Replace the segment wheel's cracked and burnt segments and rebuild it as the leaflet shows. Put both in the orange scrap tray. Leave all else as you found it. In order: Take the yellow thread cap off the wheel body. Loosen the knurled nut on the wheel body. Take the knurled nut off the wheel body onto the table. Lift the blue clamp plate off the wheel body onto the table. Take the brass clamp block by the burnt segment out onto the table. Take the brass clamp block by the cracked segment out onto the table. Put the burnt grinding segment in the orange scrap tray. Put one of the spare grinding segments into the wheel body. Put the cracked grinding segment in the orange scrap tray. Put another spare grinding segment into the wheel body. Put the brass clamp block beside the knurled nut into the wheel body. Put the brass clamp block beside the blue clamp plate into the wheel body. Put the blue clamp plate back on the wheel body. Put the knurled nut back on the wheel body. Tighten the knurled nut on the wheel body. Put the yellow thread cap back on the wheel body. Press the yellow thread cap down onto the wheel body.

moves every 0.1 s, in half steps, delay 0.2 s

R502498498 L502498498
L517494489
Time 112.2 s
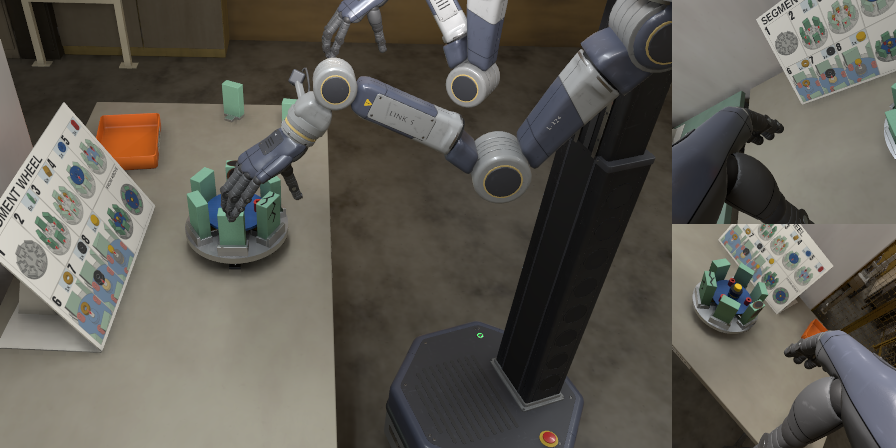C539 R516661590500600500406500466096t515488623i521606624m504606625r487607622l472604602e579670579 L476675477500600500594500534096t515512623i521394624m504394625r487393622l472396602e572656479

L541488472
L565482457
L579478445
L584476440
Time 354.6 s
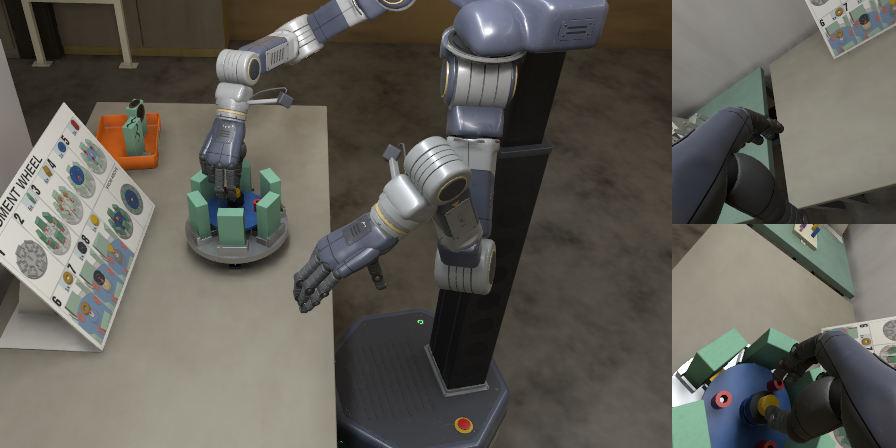C539 R455706525499600501480501402027t515526624i524567625m507568626r490541563l478540557e484671622 L509676428500600500597500522096t515512623i521394624m504394625r487393622l472396602e561690458

R502508502r500499501l500499501
R502510502
R502512502
R502514502
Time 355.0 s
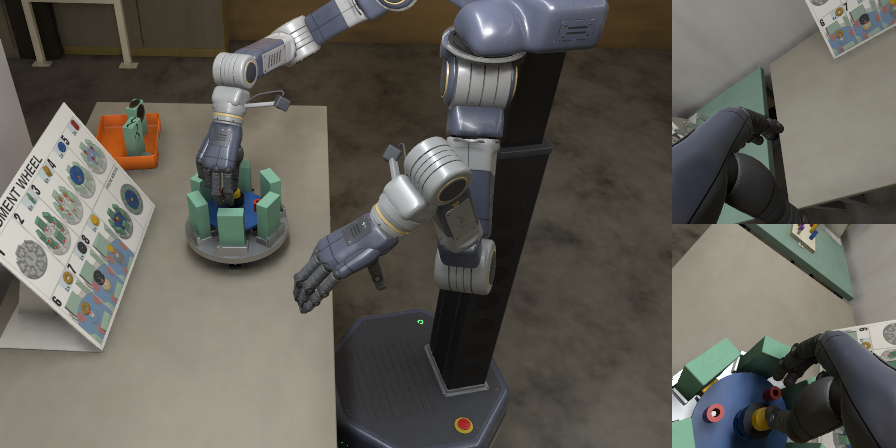C539 R455706522499600500479500402027t515526624i524567625m507568626r490541565l478539559e483671620 L509676428500600500597500522096t515512623i521394624m504394625r487393622l472396602e561690458

hold
hold
R502498502t499499501
R502480502
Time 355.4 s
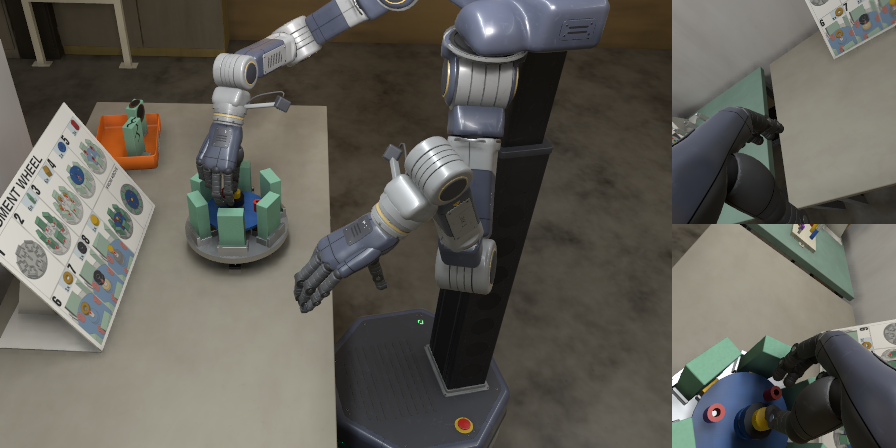C539 R455707522499600501479501402027t515526624i524567625m507568626r490540566l478539560e483671620 L509676428500600500597500522096t515512623i521394624m504394625r487393622l472396602e561690458

R502456502498500500500
R503440503t500501500e477470501
R503442503
R502452500
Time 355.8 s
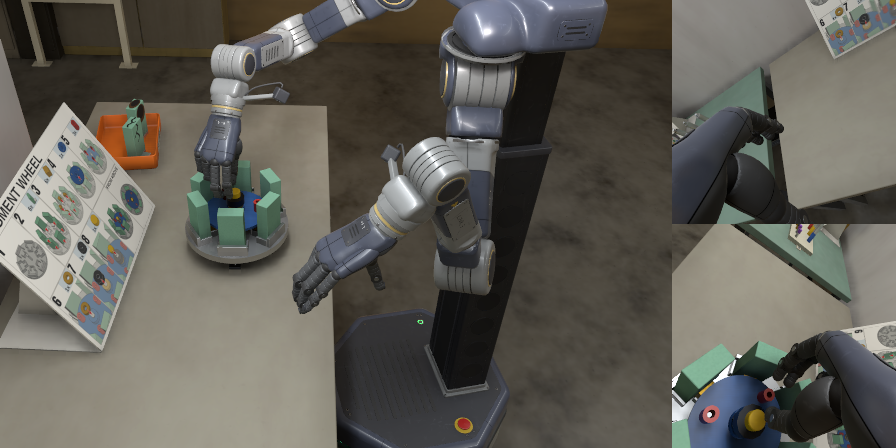C539 R454700523500600501479501402028t515525625i524567625m507568626r490540566l478539560e482669620 L508676428500600500598500522096t515512623i521394624m504394625r487393622l472396602e561690458

R502474500
R502492502
R502498502
hold
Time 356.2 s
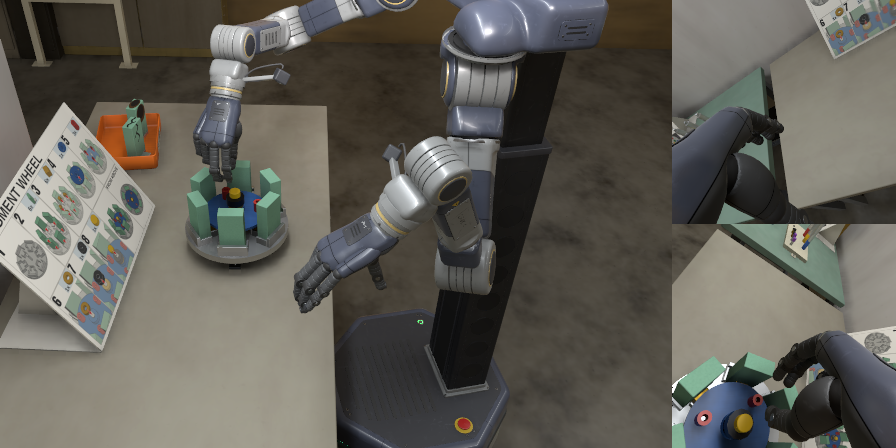C539 R455692522500600500479500402027t515526625i524567625m507568626r490540566l478539560e478664619 L509676428500600500597500522096t515512623i521394624m504394625r487393622l472396602e561690458

R503496507t500497499i500504500m500503499
R508486528t500488499i500512500m500511499
R513474552t500480500i500520500m500519500
R519462574t500477500i500522500m500522500
R522454589e531492564
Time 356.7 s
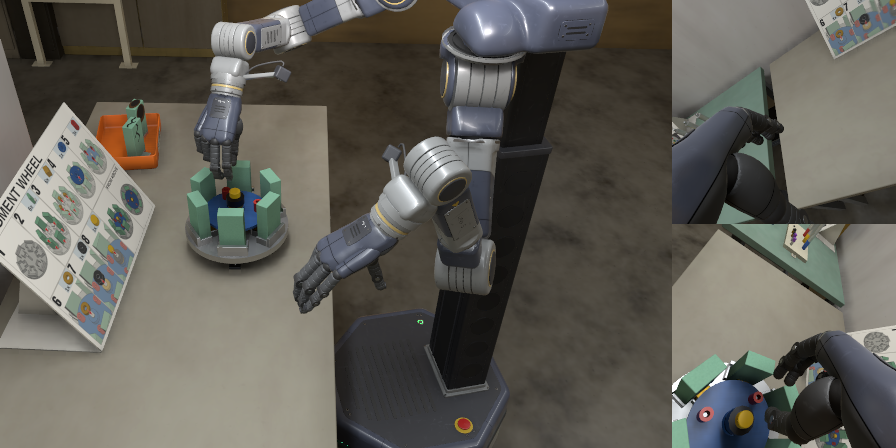C539 R455691525500600501479500402035t515522624i524572625m507572625r490540566l478539560e479664621 L509676428500600500597500522096t515512623i521394624m504394625r487393622l472396602e561690458

R523452593e535488565
R523454591e538490559
R520460578e535490548
R516466561
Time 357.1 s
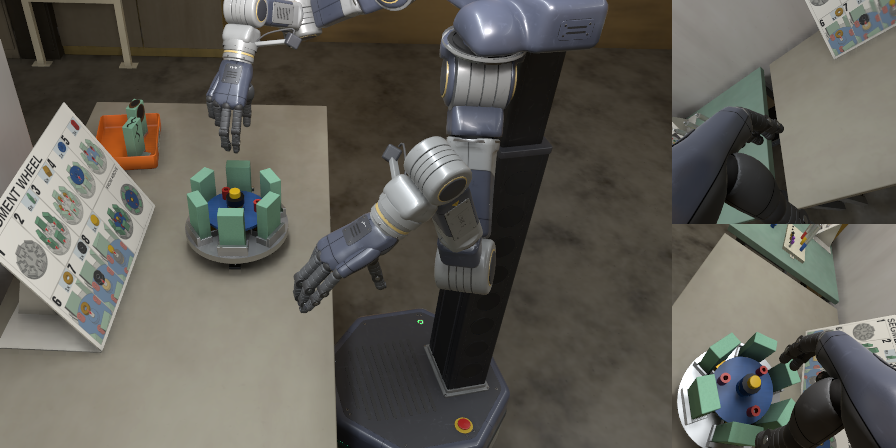C539 R459682543499600500479500402079t515500624i524594625m507594625r490540566l478539560e486663635 L509676428500600500597500522096t515512623i521394624m504394625r487393622l472396602e561690458

R509480535
hold
R502500500
hold
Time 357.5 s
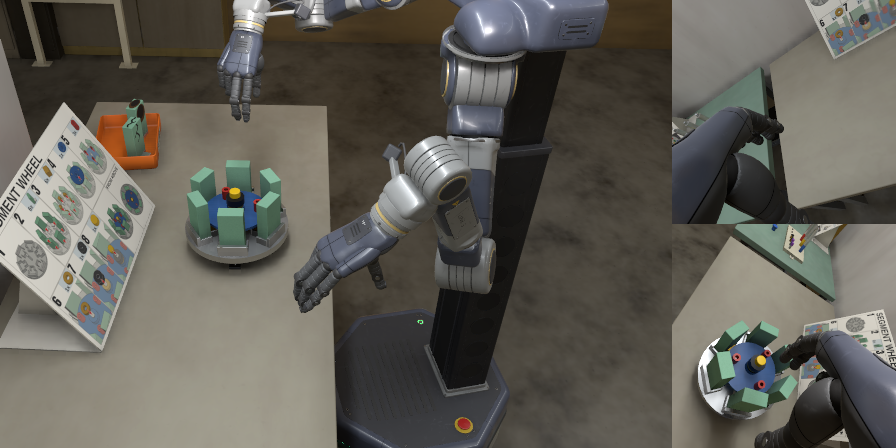C539 R462675556499600500479500402080t515499624i524594625m507594625r490540566l478539560e492662643 L509676428500600500597500522096t515512623i521394624m504394625r487393622l472396602e561690459

hold
hold
hold
hold
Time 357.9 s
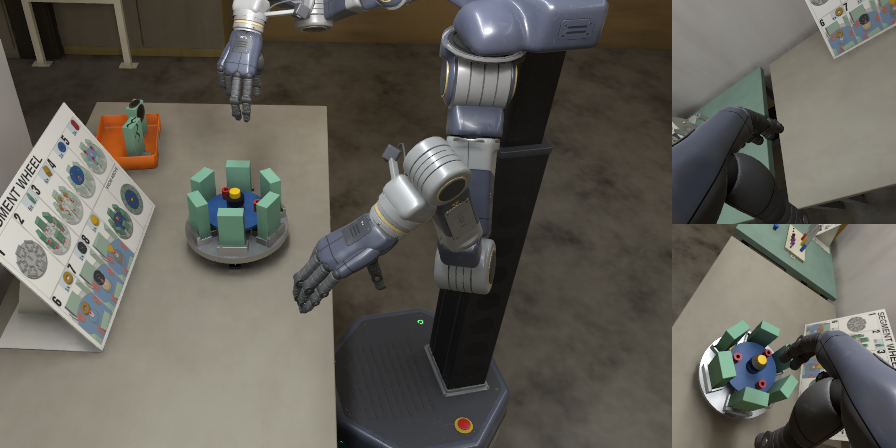C539 R462675556500600500480500402080t515499624i524594625m507594625r490540566l478539560e492662643 L508676428500600500597500522096t515512623i521394624m504394625r487393622l472396602e561690458

hold
hold
hold
hold
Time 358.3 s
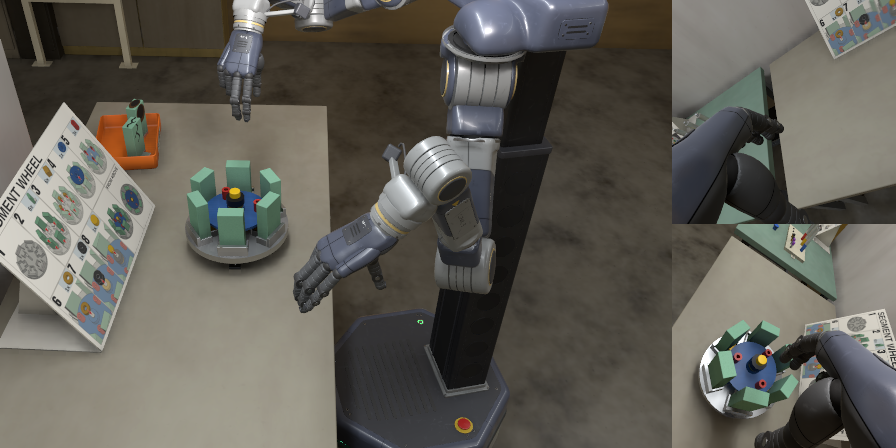C539 R463675556500600500480500402080t515499624i524594625m507594625r490540566l478539560e492662643 L509676428500600500597500522096t515512623i521394624m504394625r487393622l472396602e561690459

hold
